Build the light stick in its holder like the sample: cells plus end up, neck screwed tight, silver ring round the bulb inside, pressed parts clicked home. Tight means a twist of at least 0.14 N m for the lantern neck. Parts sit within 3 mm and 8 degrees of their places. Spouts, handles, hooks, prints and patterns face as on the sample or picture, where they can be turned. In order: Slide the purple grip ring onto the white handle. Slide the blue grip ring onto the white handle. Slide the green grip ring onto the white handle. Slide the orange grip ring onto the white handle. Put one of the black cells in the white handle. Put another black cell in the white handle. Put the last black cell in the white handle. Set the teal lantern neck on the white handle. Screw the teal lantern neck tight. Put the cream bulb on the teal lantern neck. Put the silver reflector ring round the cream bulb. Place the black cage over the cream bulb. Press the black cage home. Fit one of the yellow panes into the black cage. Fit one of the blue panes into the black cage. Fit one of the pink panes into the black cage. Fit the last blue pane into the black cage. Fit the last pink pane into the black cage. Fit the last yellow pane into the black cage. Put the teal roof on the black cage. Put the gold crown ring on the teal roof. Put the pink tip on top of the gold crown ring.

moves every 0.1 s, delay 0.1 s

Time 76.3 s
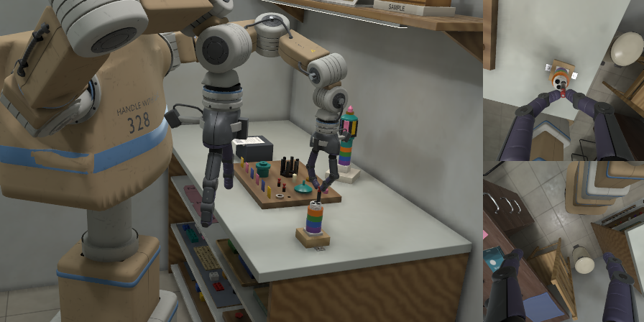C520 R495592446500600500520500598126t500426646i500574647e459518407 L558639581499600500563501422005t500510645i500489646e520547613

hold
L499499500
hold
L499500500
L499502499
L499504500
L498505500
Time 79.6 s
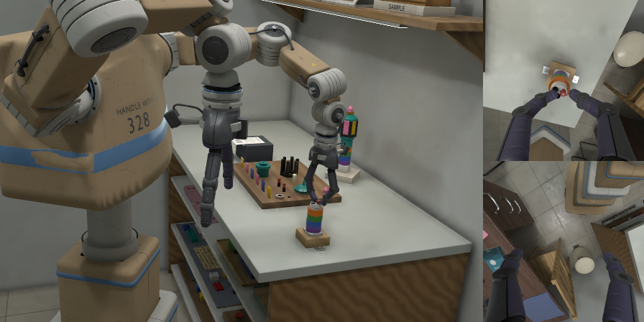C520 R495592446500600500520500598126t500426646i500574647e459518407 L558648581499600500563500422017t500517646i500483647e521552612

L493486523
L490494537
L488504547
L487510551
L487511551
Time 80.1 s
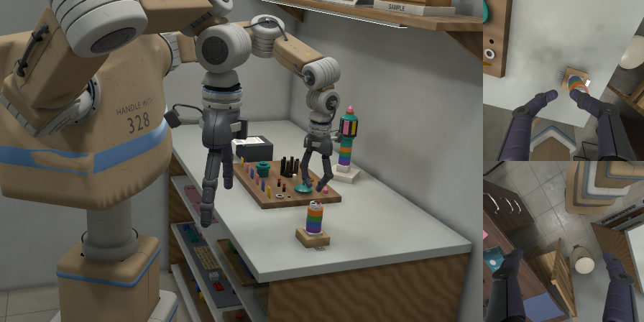C520 R495592446500600500520500598126t500426646i500574647e459518407 L556643593500600500563500422018t500518646i500483647e516549625

L486511550
L486511550
L487511550501500499500
L487511551e481512523
L487511550e482515521
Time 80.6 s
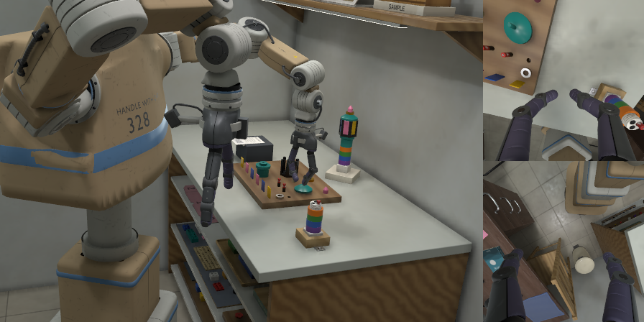C520 R495592447500600500520500598126t500426646i500574647e459518407 L549651624500600500562500422018t500518646i500483647e506553642

L486511551
L488510545
L490508539
L491506531
L493503521
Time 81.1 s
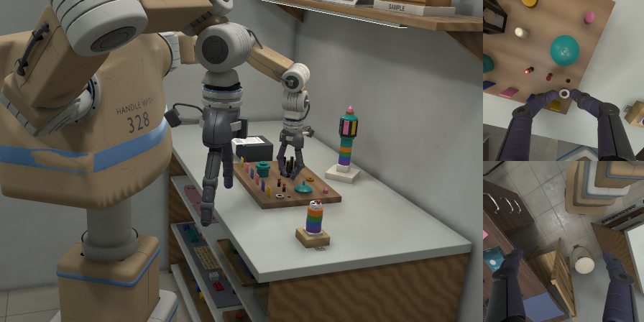C520 R495592447500600500520500598126t500426646i500574647e459518407 L544657650500600500562500422018t500518646i500483647e497559651

L496501511
L498499504
L499498500
hold
hold
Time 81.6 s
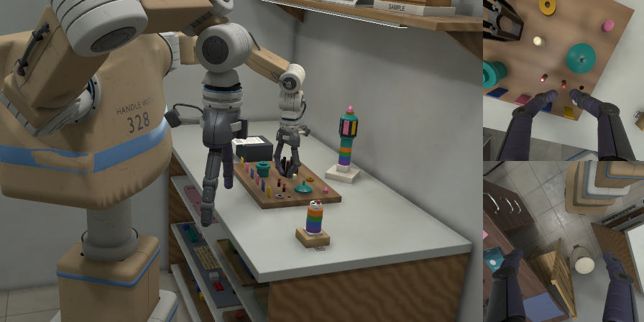C520 R495592447500600500520500598126t500426646i500574647e459518407 L542659656500600500563500422018t500518646i500483647e496560652

hold
hold
L499498498
L499498497
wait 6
L498504500
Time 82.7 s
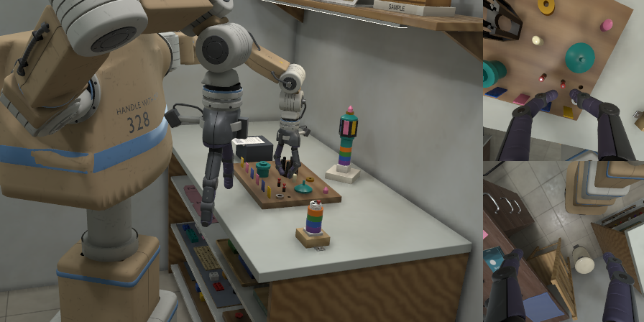C520 R495592447500600500520500598126t500426646i500574647e459518407 L542659656500600500563500422018t500518646i500483647e496560652

L498510500
L499512499
L499513499
L499511499
L499509499
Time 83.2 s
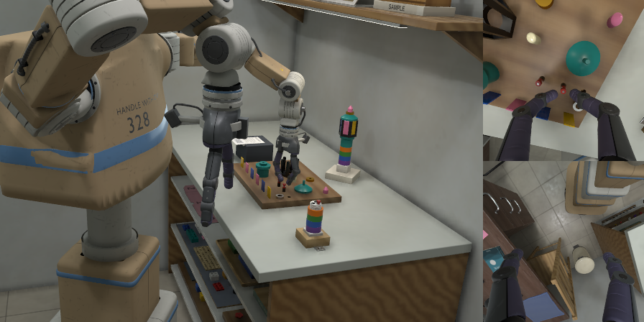C520 R495592447500600500520500598126t500426646i500574647e459518407 L542665656500600500563500422018t500518646i500483647e497562650

hold
L499500499
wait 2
Lt500496500i500506500
hold
Lt500496500i500506499
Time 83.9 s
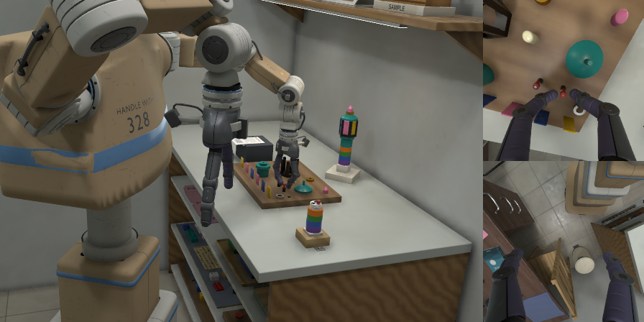C520 R495592447500600500520500598126t500426646i500574647e459518407 L542668656500600500563500422018t500518646i500483647e498564649

Lt500496500i500506499
Lt500496500i500506500
Lt500498499i500504498
Lt500494497i500510495
Lt500490495i500515492
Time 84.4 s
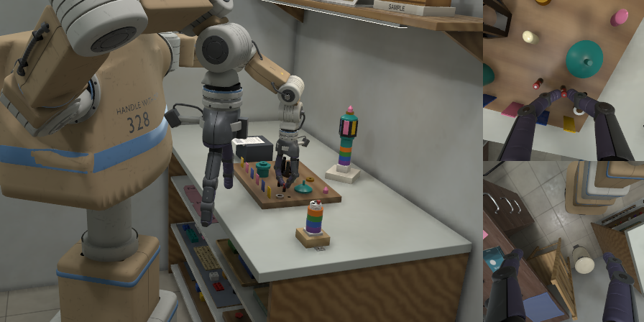C520 R495592447500600500520500598126t500426646i500574647e459518407 L542667656500600500563500422007t500513646i500490647e498564649

L499497499i500515493
L499493499t500490496i500515493
L498488499
L498484500
L499482499500499500500
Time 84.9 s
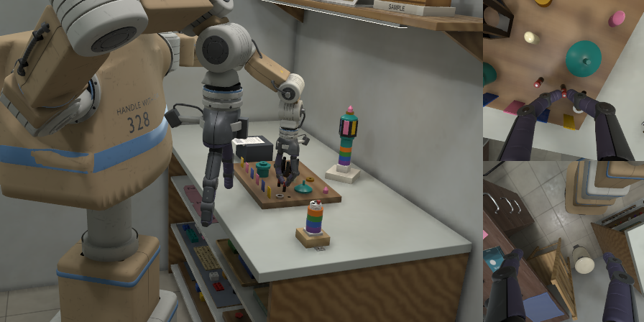C520 R495592447500600500520500598126t500426646i500574647e459518407 L542666656500600500563500422005t500512645i500491646e497563650

L501480492500497500500
L502479484500495500500
L505480470500491500500
L507482457500487500500
L509482451500484500500
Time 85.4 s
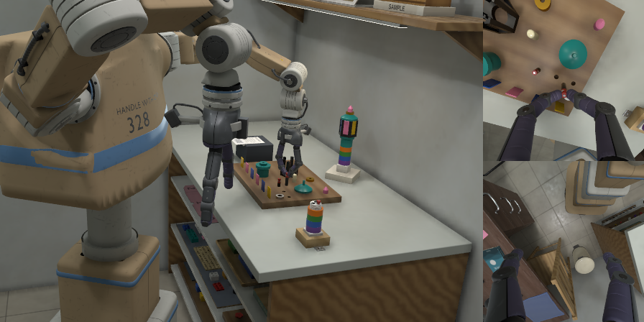C520 R495592447500600500520500598126t500426646i500574647e459518407 L543656649500600500569500427005t500512645i500491646e496558651

L509483452499484500500
L509483451499484500500
L509482451500484501500
L509482451500484501500e524490475
L509482451499484500500e522488472
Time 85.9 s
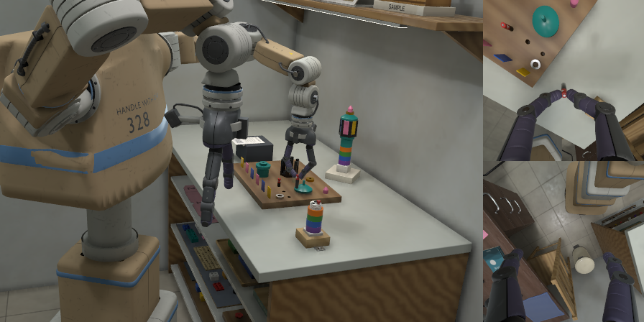C520 R495592447500600500520500598126t500426646i500574647e459518407 L548648625501600500586499448005t500512645i500491646e504556644

L509482450499484500500e522485469
L509483452500484500500e521485467
L509482452500484500500e520485463
L508483453500485500500e518490463
L507486459499487500500e514490465
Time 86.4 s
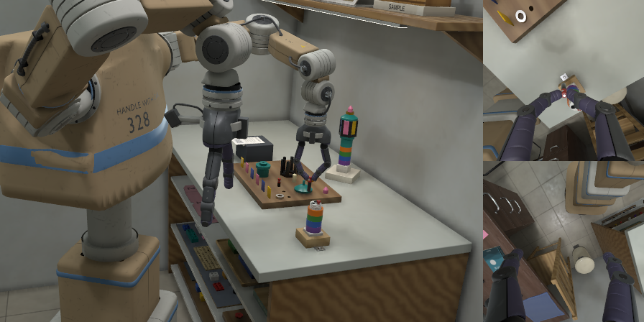C520 R495592447500600500520500598126t500426646i500574647e459518407 L554638596500600500598500479005t500512645i500491646e515548627

L506488467499489500500e511491468
L504490477500492500500
L502493484499494500500
L500497492
hold
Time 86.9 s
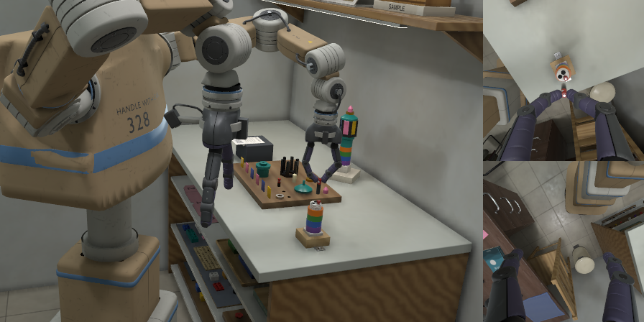C520 R495592446500600500520500598126t500426646i500574647e459518407 L557633579500600500600500498005t500512645i500491646e520544614

hold
L499498501
hold
hold
L499499502
hold
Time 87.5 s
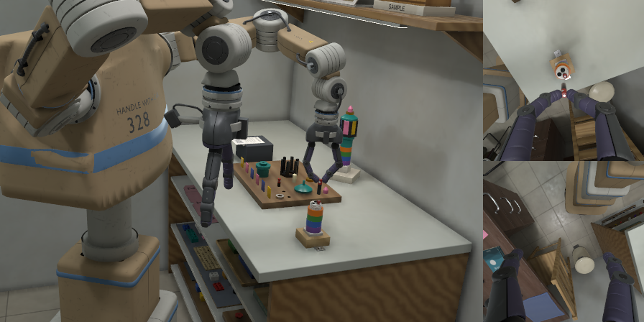C520 R495592446500600500520500598126t500426646i500574647e459518407 L557632578500600499600500498005t500512645i500491646e520544613

hold
L498499501501500500500
hold
hold
L499498500
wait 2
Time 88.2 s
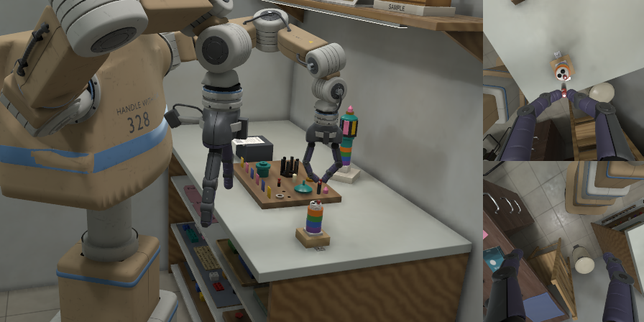C520 R495592446500600500520500598126t500426646i500574647e459518407 L557632579500600500600500498005t500512645i500491646e520544613

hold
hold
hold
L498499500
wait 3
L498502506499500499500
L497506512499500498500
L497509514
L497510512500500498500
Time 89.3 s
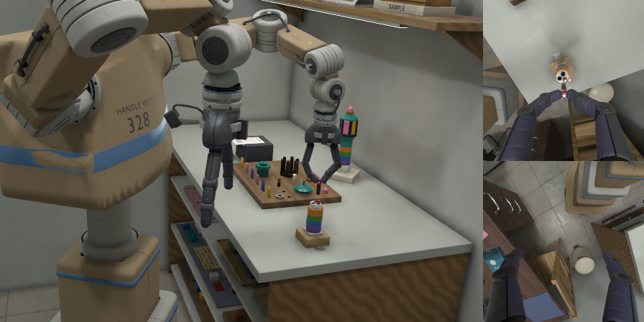C520 R495592446500600500520500598126t500426646i500574647e459518407 L557634581501600499600499498005t500512645i500491646e519545616

L497510507
L498509502
L499505499
hold
hold
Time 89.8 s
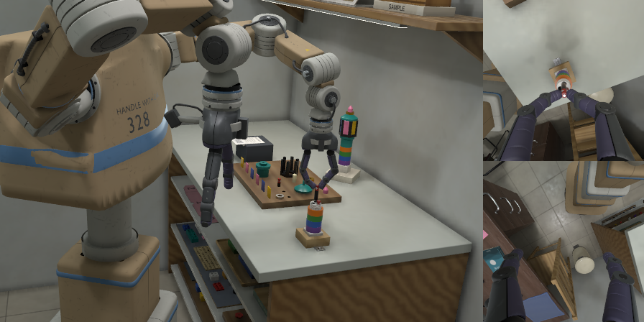C520 R495592447500600500520500598126t500426646i500574647e459518407 L556640585503600499600497498005t500512645i500491646e519548619

hold
L499500501
L499502501
L499503500
L499503500
hold
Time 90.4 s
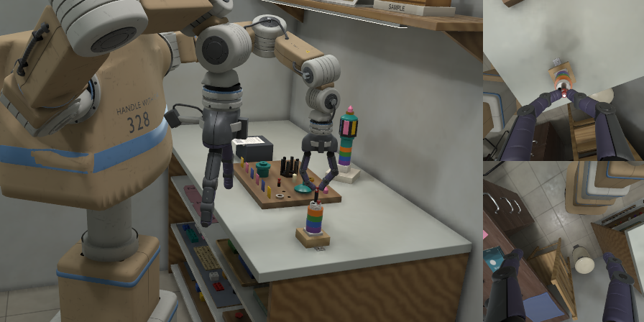C520 R495592447500600500520500598126t500426646i500574647e459518407 L556641585503600499600497498005t500512645i500491646e519549619

hold
hold
L499503500
L499508500
L498510500
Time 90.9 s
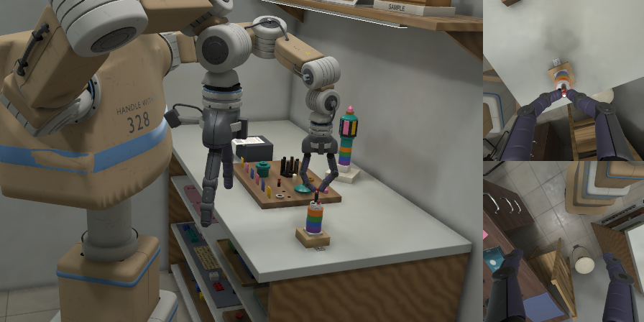C520 R495592447500600500520500598126t500426646i500574647e459518407 L557642585503600499600497498005t500512645i500491646e519549619

L498510500
L499508500
L499506500
hold
hold
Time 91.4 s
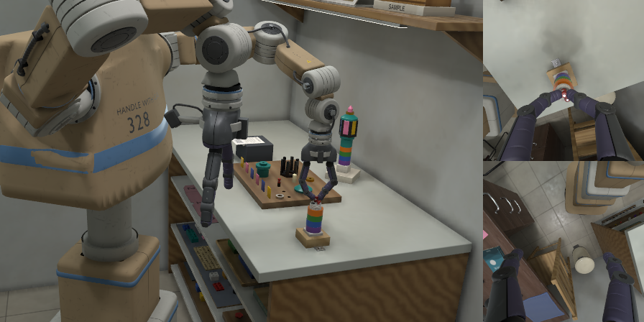C520 R495592447500600500520500598126t500426646i500574647e459518407 L557647585503600499600497498005t500512645i500491646e519553618

hold
Lt500495498i500507497
Lt500501500i500501500
Lt500502500i500498500
Lt500504500i500496500
Lt500503500
Li500496500
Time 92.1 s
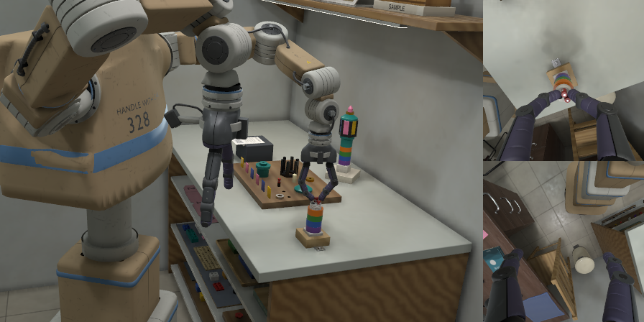C520 R495592447500600500520500598126t500426646i500574647e459518407 L557648585503600499600497498011t500516646i500488646e519553618

Li500496500
hold
hold
hold
L499495500
L499488500
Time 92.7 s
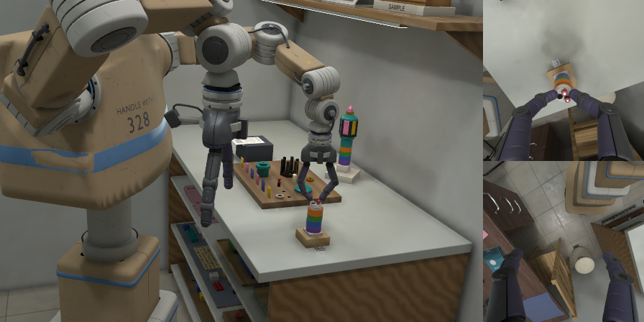C520 R495592447500600500520500598126t500426646i500574647e459518407 L557648585503600499600497498017t500517646i500483646e519553618

L496485508
L493486521
L491493534
L489502544500500501500
L488508548
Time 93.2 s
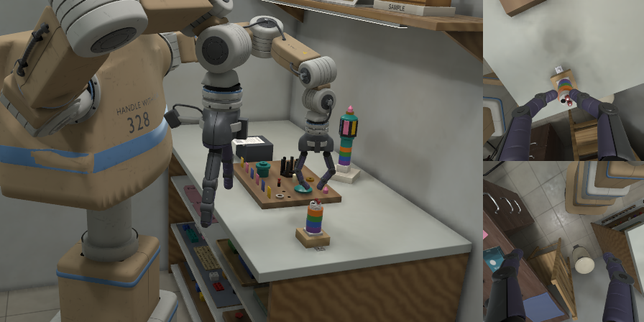C520 R495592446500600500520500598126t500426646i500574647e459518407 L555642591503600499600497498017t500517646i500483646e516550626

L487510549e482503528
L487510549
L487509547
L487510548500500501500
L487510548e482511519
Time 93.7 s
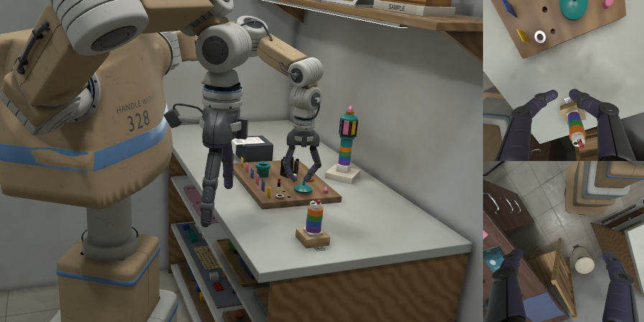C520 R495592447500600500520500598126t500426646i500574647e459517407 L549648620502600499600498498017t500517646i500483646e505552643

L487510549e482512518
L487509548501500500500e483513514
L487509549
L488509547501500500500
L489508544
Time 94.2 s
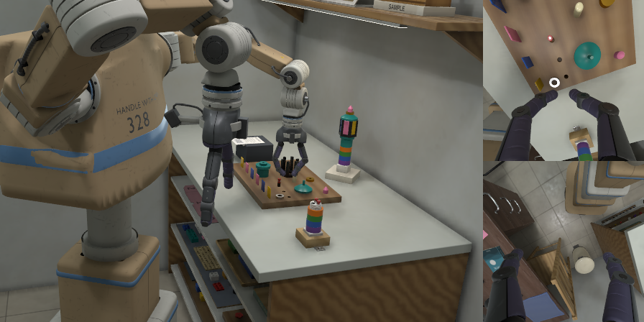C520 R495592447500600500520500598126t500426646i500574647e459518407 L543654647501600499600499498017t500517646i500483646e495558652

L490506538501500500500
L492504528
L493503519
L496501511
hold
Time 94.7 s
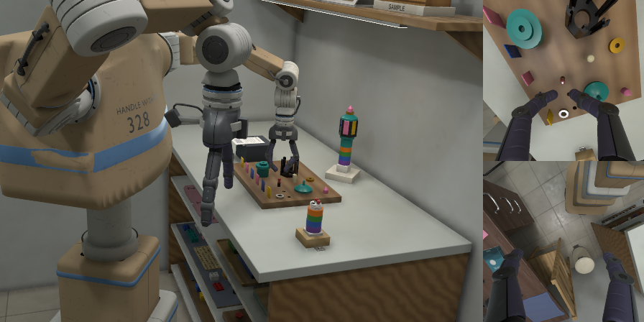C520 R495592447500600500520500598126t500426646i500574647e459518407 L539659666500600499600500498017t500517646i500483646e493561654

hold
hold
hold
hold
L499498498
hold
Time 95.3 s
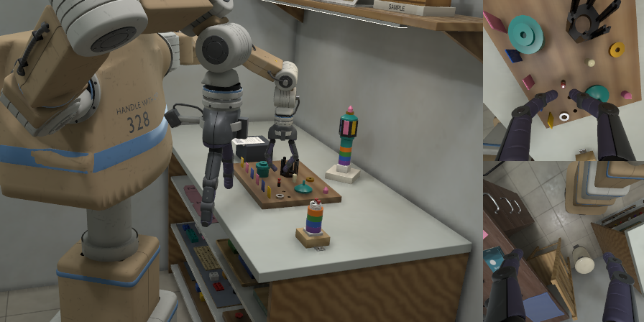C520 R495592447500600500520500598126t500426646i500574647e459518407 L539659667500600500600500498017t500517646i500483646e493561654

hold
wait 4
L499504499
L499510499
L499512499
L499512499
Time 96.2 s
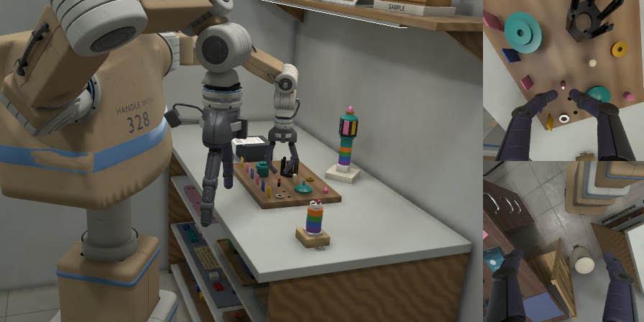C520 R495592447500600500520500598126t500426646i500574647e459518407 L539661667500600500600500498017t500517646i500483646e494562653

L498511499
L498509499500500500500
L499504499
hold
hold
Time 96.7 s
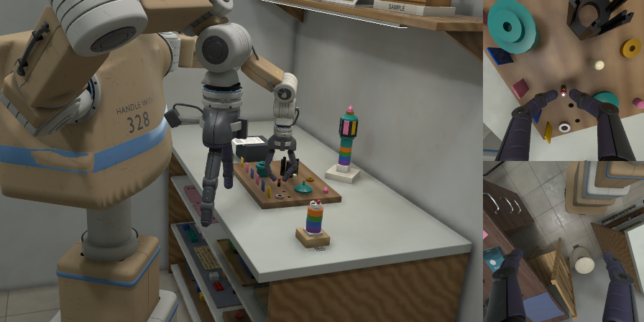C520 R495592447500600500520500598126t500426646i500574647e459518407 L539667667500600500600500498017t500517646i500483646e495565652

hold
Lt500496500i500504500
hold
Lt500496500i500504500
Lt500496500i500505500
Lt500496500
Lt500499500i500501500
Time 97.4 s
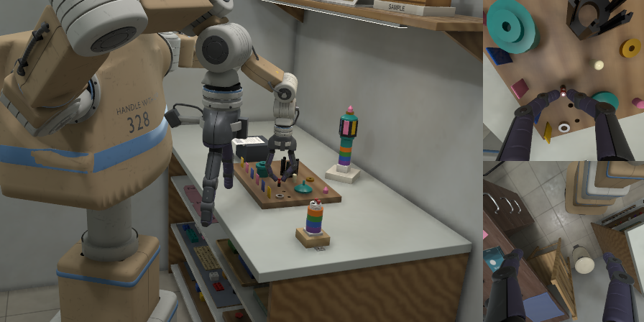C520 R495592447500600500520500598126t500426646i500574647e459518407 L539667667500600500600500498008t500512646i500488647e495565652

Lt500497498i500507497
Lt500493496i500513494
Lt500490495i500516492
Li500514493
L499496499t500490496i500514494
L498491499
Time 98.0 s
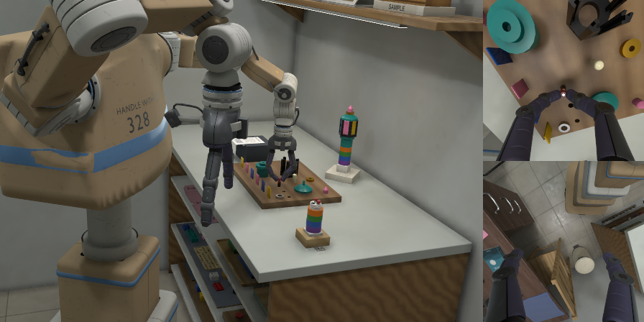C520 R495592447500600500520500598126t500426646i500574647e459518407 L539667667500600500600500498005t500511645i500489646e495565652

L498486499
L499483499
L500482496500501500500
L500480491500503500500
L501480479500508500500
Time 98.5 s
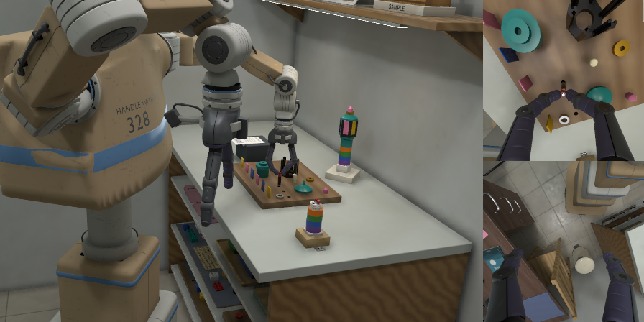C520 R495592447500600500520500598126t500426646i500574647e459518407 L539662666500600500600500498005t500511645i500489646e493562653

L503482464500515500500
L505483454500519500500
L506484452500519501500
L506485451500519501500
L506485451500519500500
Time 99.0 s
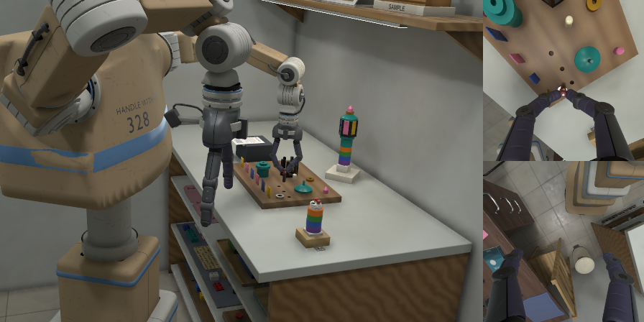C520 R495592447500600500520500598126t500426646i500574647e459518407 L541652647500600500596500471005t500511645i500489646e493557653

L505484451500520500500
L505483451500520500500
L505484452499519501500
L506484450499519500500
L506485451500519500500
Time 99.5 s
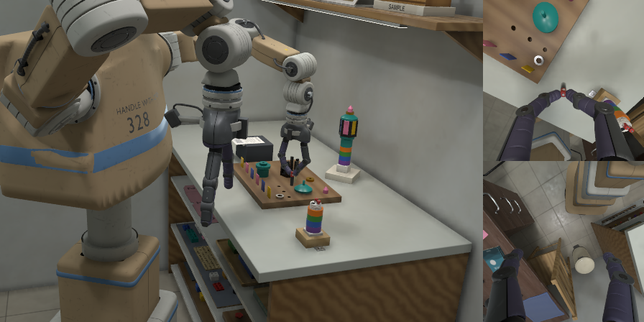C520 R495592447500600500520500598126t500426646i500574647e459518407 L544644621500600500578500438005t500511645i500489646e502553646

L506484451500520500500e524487469
L506484451499520500500e522482467
L505485452499519500500e520483465
L504486456500518500500
L504487463500515500500
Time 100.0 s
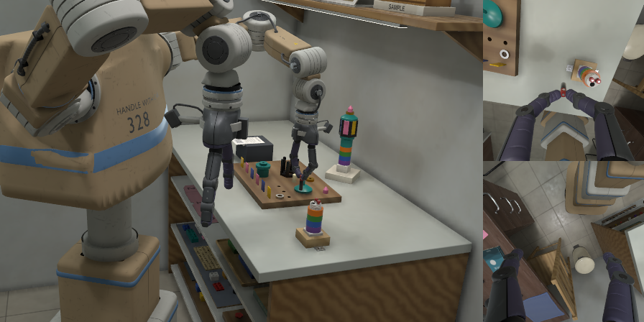C520 R495592447500600500520500598126t500426646i500574647e459518407 L548637594500600500551500414005t500511645i500489646e513546630

L504489471499512500500
L502493481499508500500
L500496490500504500500
hold
hold
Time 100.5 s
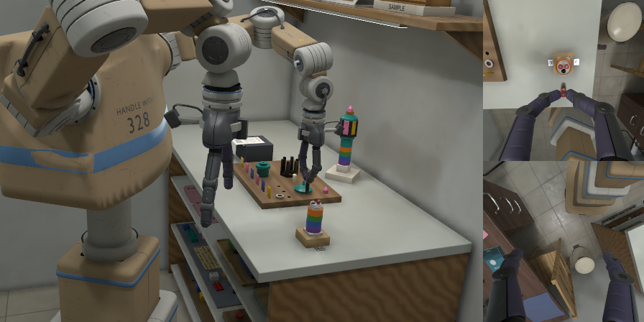C520 R495592446500600500520500598126t500426646i500574647e459518407 L549633580500600500533500406005t500511645i500489646e518543619

hold
L499499500
hold
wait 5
L499499502
hold
